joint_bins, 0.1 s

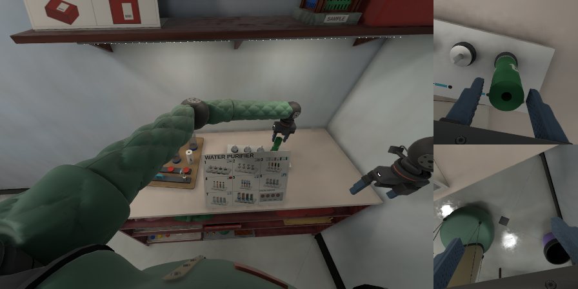R joints 102 99 -112 138 -100 84 -140, 438 -501 316, 0 0 -100, 0 -100 0, 110. L joints 76 -6 -96 59 80 -78 70, 823 -290 159, 0 0 -100, 5 -100 0, 55. Torso joints 861. Base. Head 7 47. Camera 142 -1 819, 67 9 -74, 12 -99 -1

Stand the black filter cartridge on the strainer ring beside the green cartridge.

128 128 128 128 128 128 128 255 131 133 131 137 129 124 131 127 128 128 128 128 128 128
